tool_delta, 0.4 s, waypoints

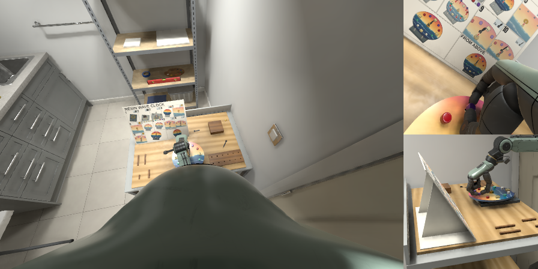R -149 905 457, 0 100 1, -13 0 99, 2, tips 22 40 128, 24 69 130, 8 53 76, -13 52 68. Base. Camera 968, 0 85 53, 100 0 0

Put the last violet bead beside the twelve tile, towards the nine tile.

R500500505500500500498t501508497i501492496m500500500r500500500 B500500500
